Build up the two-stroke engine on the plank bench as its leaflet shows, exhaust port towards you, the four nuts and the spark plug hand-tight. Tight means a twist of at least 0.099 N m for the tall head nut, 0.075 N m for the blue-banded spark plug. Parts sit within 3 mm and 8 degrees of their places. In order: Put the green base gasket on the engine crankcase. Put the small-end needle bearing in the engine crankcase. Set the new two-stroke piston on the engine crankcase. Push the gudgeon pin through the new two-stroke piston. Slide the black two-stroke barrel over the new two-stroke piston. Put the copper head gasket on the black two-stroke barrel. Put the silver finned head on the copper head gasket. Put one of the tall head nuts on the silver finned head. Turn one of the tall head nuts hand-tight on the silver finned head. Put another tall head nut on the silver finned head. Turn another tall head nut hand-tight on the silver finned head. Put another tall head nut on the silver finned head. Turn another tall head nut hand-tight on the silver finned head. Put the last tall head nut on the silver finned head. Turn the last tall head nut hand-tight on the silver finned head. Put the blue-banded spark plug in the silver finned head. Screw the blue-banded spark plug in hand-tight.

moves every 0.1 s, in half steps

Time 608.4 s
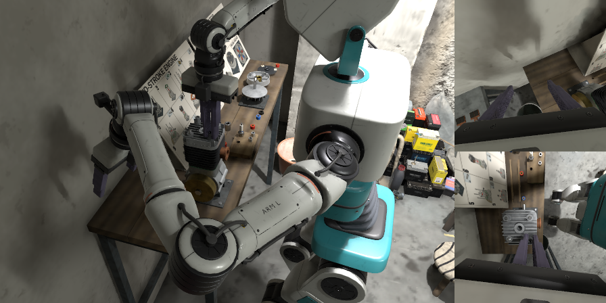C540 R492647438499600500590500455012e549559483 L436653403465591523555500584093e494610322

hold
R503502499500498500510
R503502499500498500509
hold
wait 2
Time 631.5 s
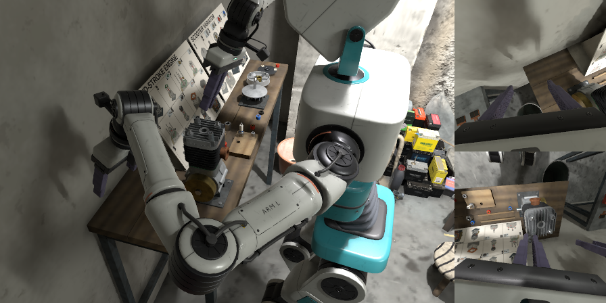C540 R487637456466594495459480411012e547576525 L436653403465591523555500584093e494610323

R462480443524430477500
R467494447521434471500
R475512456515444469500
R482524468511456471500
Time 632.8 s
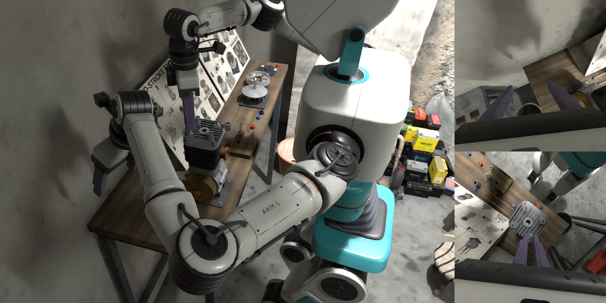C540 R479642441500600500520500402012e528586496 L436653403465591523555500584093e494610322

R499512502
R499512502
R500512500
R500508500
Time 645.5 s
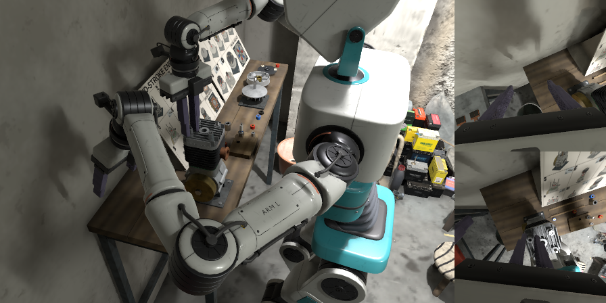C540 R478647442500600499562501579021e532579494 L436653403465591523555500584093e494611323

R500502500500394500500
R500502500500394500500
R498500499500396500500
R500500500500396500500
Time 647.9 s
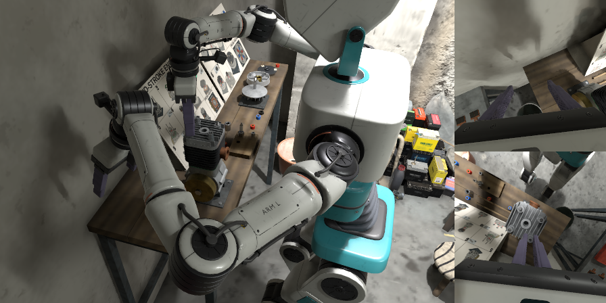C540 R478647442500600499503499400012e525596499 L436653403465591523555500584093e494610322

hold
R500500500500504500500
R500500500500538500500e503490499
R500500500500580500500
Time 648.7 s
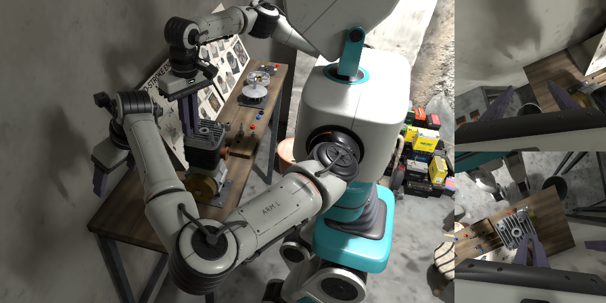C540 R478647441500600500417500444012e526593498 L436653403465591523555500584093e494610322

R500500500500606500500
R502500501500606500500
R502500501500606500500e507482500
R502500501498606499500
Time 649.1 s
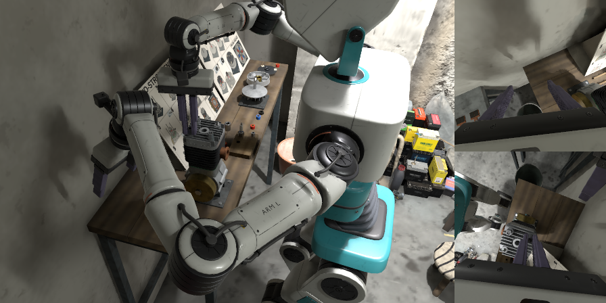C540 R478647441500600500402500521012e527590498 L436653403465591523555500584093e494610322

R502500501500606500500
R502500501500606500500
R502500501500604500500
R502502501501604498500e510480492
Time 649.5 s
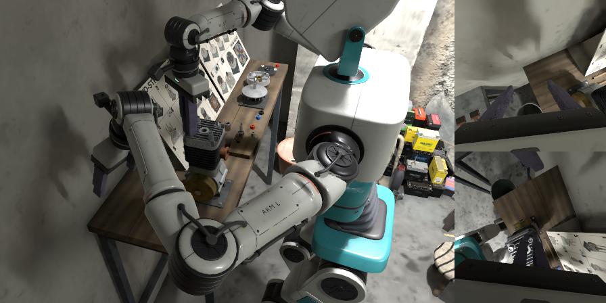C540 R478647442500600500447500585012e529586497 L436653403465591523555500584093e494610322

R502500501499606497500
R502500501498606499500
R502500501500606500500
R502500501501606498500
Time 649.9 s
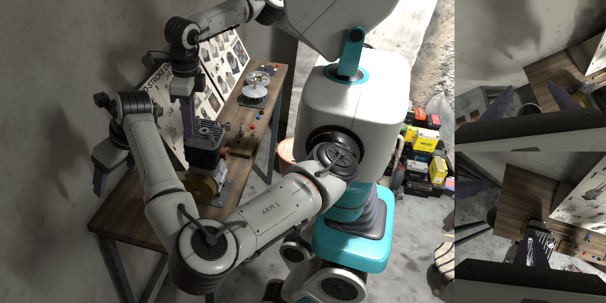C540 R478647442500600499526501597012e531582496 L436653403465591523555500584093e494610322

R502502501501606498500
R502502501500606500500
R502502501500606500500
R503502499501606498500e512478484
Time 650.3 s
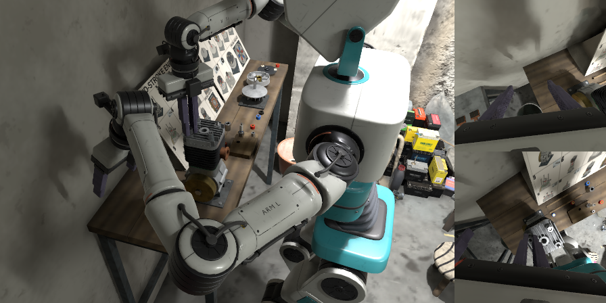C540 R478647442500600500588500548012e533578494 L436653403465591523555500584093e494610322

R503502499499606497500
R503502499498604499500
R502502501500604500500
R500502500501602498500
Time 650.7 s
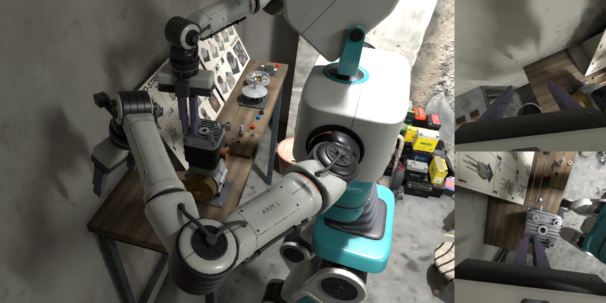C540 R478647442500600499595500470012e536573491 L436653403465591523555500584093e494610322

R500502500501570498500
R500500500500528500500
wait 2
R500500500500500500510
R500500500500500500509
hold
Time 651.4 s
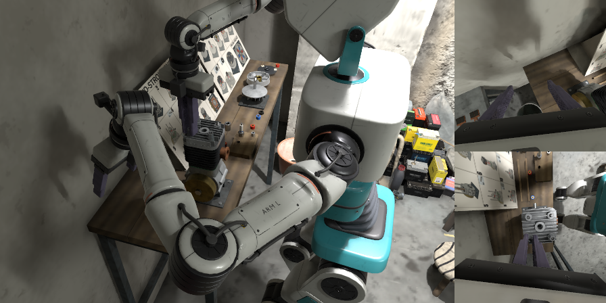C540 R478647442500600499587500450012e537572489 L436653403465591523555500584093e494610322

hold
hold
hold
R500500500500496500500
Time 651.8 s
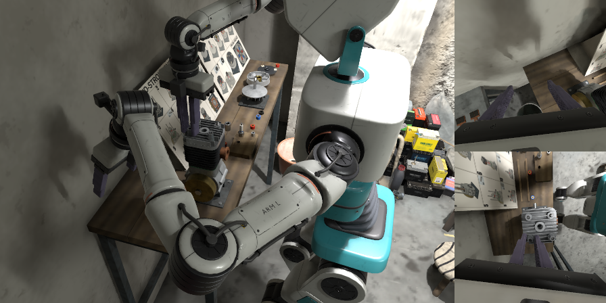C540 R478647442500600499587500450021e537572489 L436653403465591523555500584093e494610322

R500500500500462500500
R500500500500422500500
R500500500500400500500
R500500500500396500500
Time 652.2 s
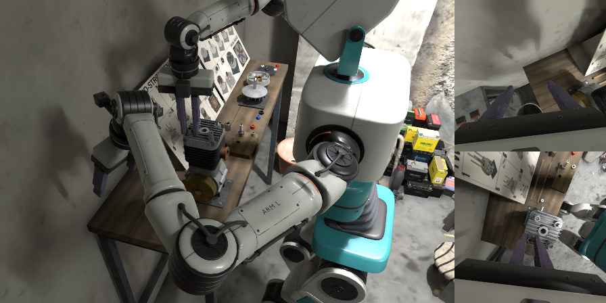C540 R478647442500600500600500498021e535575492 L436653403465591523555500584093e494610322

R500500500500396500500
R500500500500394500500
R500500500499394502500e492514509
R500500500499396502500
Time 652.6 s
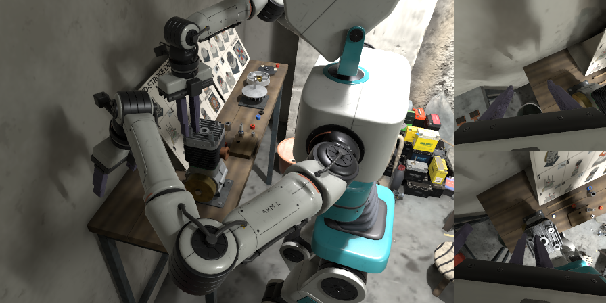C540 R478647442500600499571500571021e532579494 L436653403465591523555500584093e494610322

R500500500500396500500
R500500500500394500500
R498502499499394502500
R500500500500394500500
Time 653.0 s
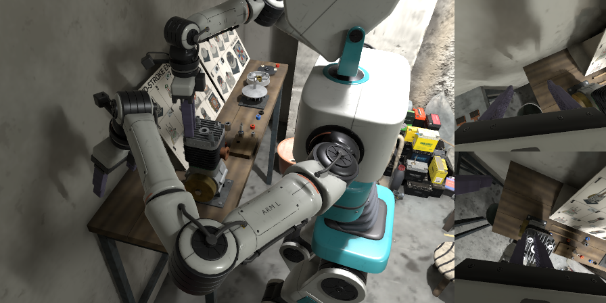C540 R478647442500600499498501600021e530583496 L436653403465591523555500584093e494610323

R501500498500394500500
R501500498500396500500
R500500500500396500500
R499500502500394500500
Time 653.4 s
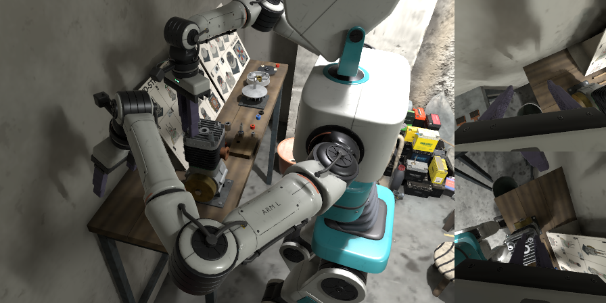C540 R478647442501600500427501568021e528588497 L436653403465591523555500584093e494610323

R500500500499394502500
R500500500499396502500
R500500500500396500500e497508501
R500502500500394500500
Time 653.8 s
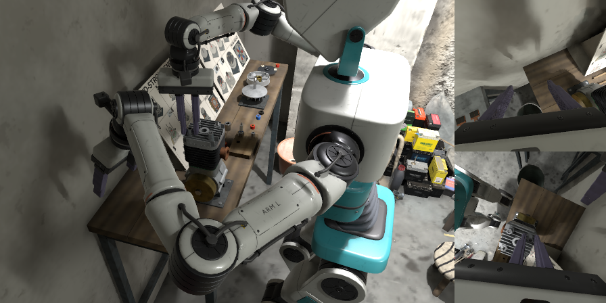C540 R478647442500600499400500495021e527591498 L436653403465591523555500584093e494611323

R500500500500394500500
R500500500500396500500
R500500500500396500500
R500500500502394501500
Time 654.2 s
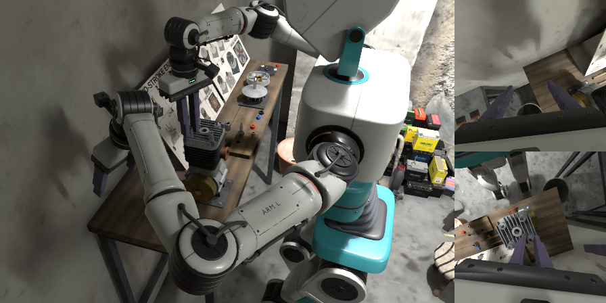C540 R478647442500600499435500424021e526594499 L436653403465591523555500584093e494611323

R500500500502394501500
R500500500500398500500
R500500500500432500500
R500502500500474500500
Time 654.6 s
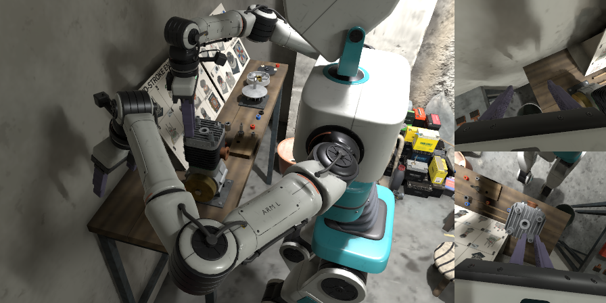C540 R478647442500600500498500400021e525596498 L436653403465591523555500584093e494611323

R501500498500494500500
R500500500500500500479
R500500500
hold
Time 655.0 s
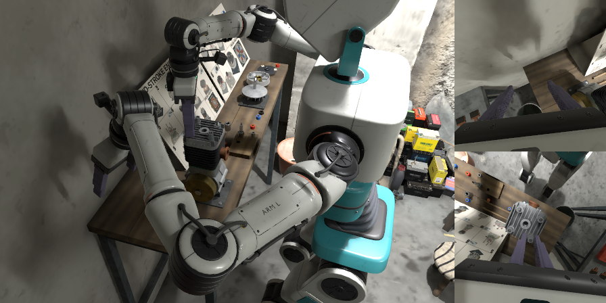C540 R478647442500600500500500400021e525596498 L436653403465591523555500584093e494611323

hold
hold
hold
R500500500500502500500
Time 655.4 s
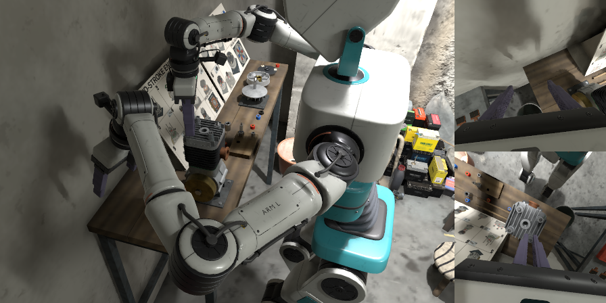C540 R478647442500600500500500400012e525596499 L436653403465591523555500584093e494611323

R500500500500536500500
R500500500500578500500
R500500500500600500500
R500500500500604500500
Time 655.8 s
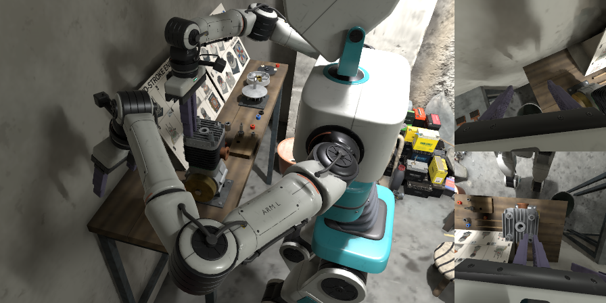C540 R478647442500600500453500412012e525595499 L436653403465591523555500584093e494611323

R500500500500604500500e506482499
R500500500500606500500
R500500500500606500500
R502500501499604497500
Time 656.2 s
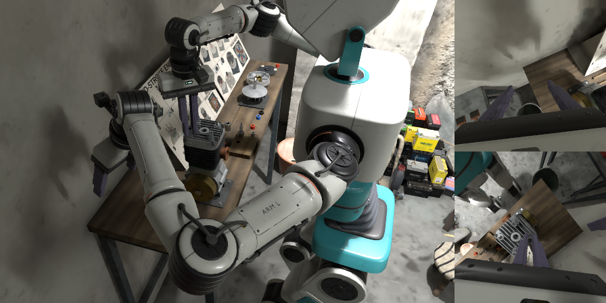C540 R478647441500600500404500473012e527591498 L436653403465591523555500584093e494610322

R502500501498604499500
R502500501500606500500
R502500501501606498500
R502500501501604498500
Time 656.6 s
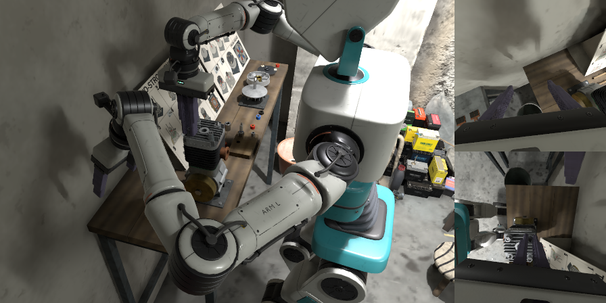C540 R478647441500600500414500550012e528589498 L436653403465591523555500584093e494610322

R502500501500604500500e509478496
R502500501500606500500
R502500501501606498500
R502500501499604497500
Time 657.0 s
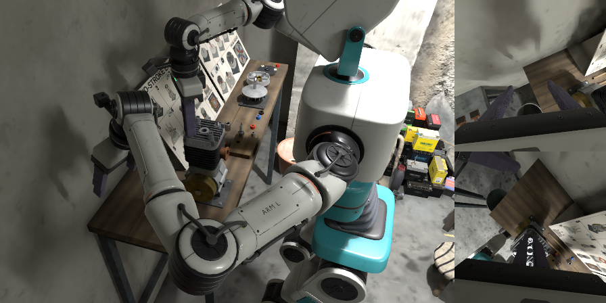C540 R478647442500600500476500597012e529584497 L436653403465591523555500584093e494610322

R502500501500604500500
R502500501500606500500
R502500501500606500500
R503500499500604500500
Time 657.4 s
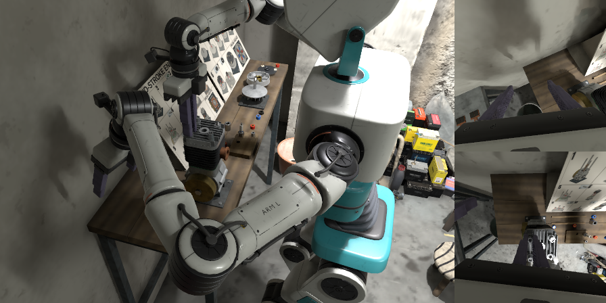C540 R478647442500600500553500585012e531581495 L436653403465591523555500584093e494610322

R503500499498604499500e512478489
R503500499498604499500
R503500499501604498500
R503500499501606498500
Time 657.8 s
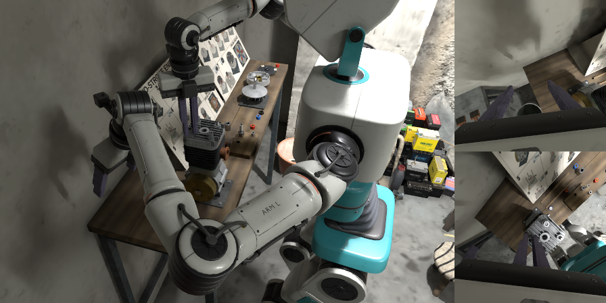C540 R478647442500600500598500521012e534576493 L436653403465591523555500584093e494610323

R503500499500606500500
R500500500500602500500
R500500500500568500500
R500500500500526500500
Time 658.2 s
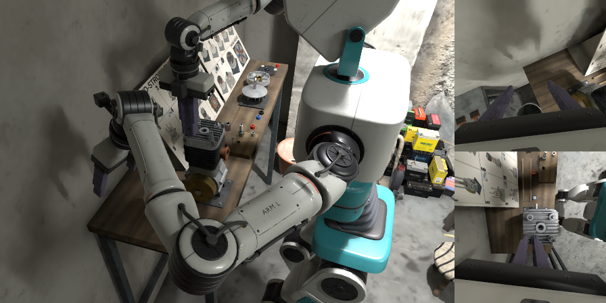C540 R478647442500600500589500454012e536573490 L436653403465591523555500584093e494610323

hold
hold
R500500500500500500510
R500500500500500500509
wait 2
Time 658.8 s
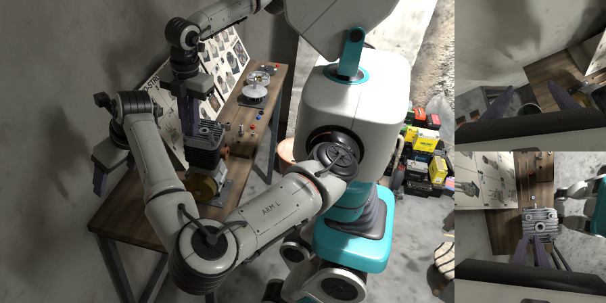C540 R478647442500600500587500452021e536573489 L436653403465591523555500584093e494610323

hold
hold
R500500500500484500500
R500500500500442500500
